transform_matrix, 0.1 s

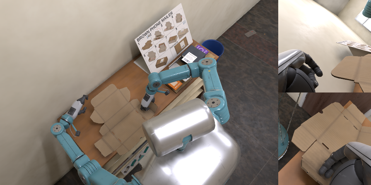R 393 -178 20, 0 -23 -97, 1 97 -23, 29, tips 16 25 124, 21 67 124, 5 70 124. L 621 98 138, 23 -69 -68, -22 65 -73, 30, tips 16 -16 107, 16 -78 108, 6 -44 74. Base. Camera -9 198 1223, 38 -29 -88, -69 -72 -6
right matrix: -1.000 0.011 0.000 0.393 0.010 0.974 -0.225 -0.178 -0.002 -0.225 -0.974 0.020; gripper: 0.029; thumb: 0.016 0.025 0.124; index: 0.021 0.067 0.124; middle: 0.005 0.070 0.124
left matrix: -0.947 -0.222 0.232 0.621 -0.321 0.647 -0.691 0.098 0.003 -0.729 -0.684 0.138; gripper: 0.030; thumb: 0.016 -0.016 0.107; index: 0.016 -0.078 0.108; middle: 0.006 -0.044 0.074
base: 0.000 0.000 0.000

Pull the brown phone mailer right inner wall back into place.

right matrix: -1.000 0.011 0.001 0.392 0.010 0.937 -0.349 -0.176 -0.005 -0.349 -0.937 0.022; gripper: 0.049; thumb: 0.015 0.012 0.125; index: 0.022 0.080 0.126; middle: 0.004 0.079 0.126
left matrix: -0.947 -0.222 0.232 0.621 -0.321 0.647 -0.692 0.098 0.004 -0.729 -0.684 0.138; gripper: 0.029
